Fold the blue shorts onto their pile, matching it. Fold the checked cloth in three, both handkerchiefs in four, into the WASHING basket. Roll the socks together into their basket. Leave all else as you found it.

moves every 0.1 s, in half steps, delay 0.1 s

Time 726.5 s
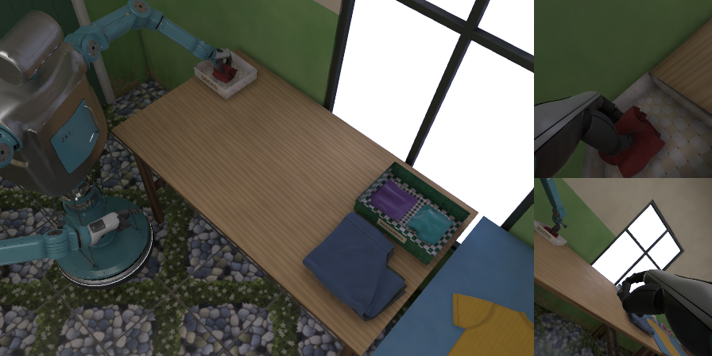C555 R396831440547584528572445543000t533578594i529610622m506540564e289789399 L462871667504600505436507424014t516465623i520437625m504437625e382786650

L498480496484500514500
L497484497483500515500
L496490495481500515500
L496494495481500515500
L496498495481502515500i500512496
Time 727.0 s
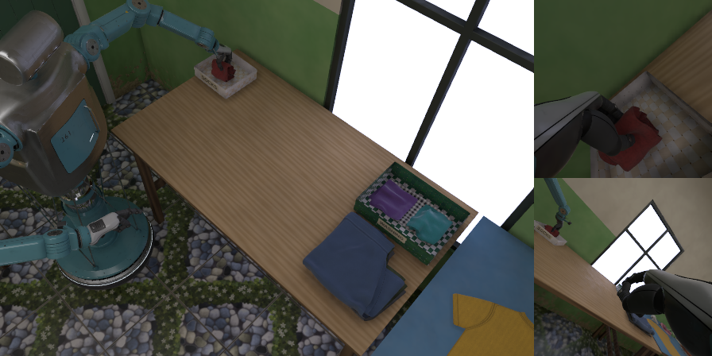C555 R396831440547584528572445543000t533578594i529610622m506540564e289789399 L461867666491599489436486424014t516466623i520437625m504437624e383786650

L496500495482502517500m500505498
L495500494482502517500
L495500494483502515500
L496500495487500510500
L498502496491500509500
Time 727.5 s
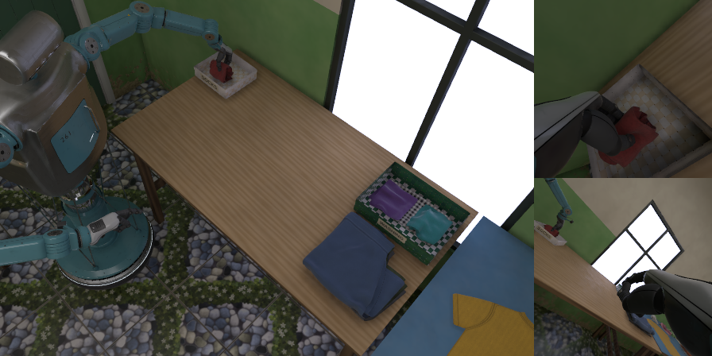C555 R396831440547584528572445543000t533578594i529610622m506540564e289789399 L459867664478594474438466429013t516466623i521438624m504437624e386790647

hold
L499500498
hold
hold
L500502500496500502500
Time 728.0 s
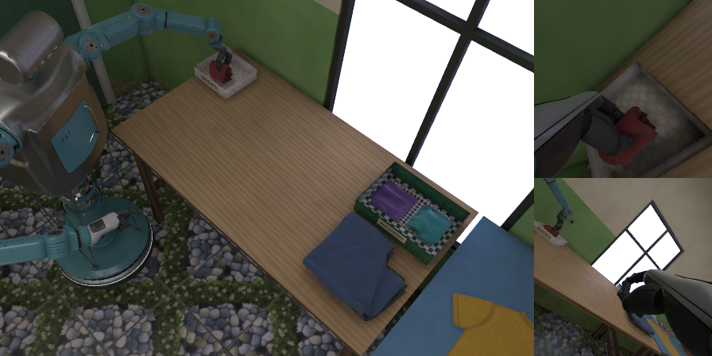C555 R396831440547584528572445543000t533578594i529610622m506540564e289789399 L459867663476593472439463430013t516466623i521438624m504437624e387791646

L500506500495500504500
L499508498494500505500
L497510497493500508500
L497512497493500508500
L498514496491500509500
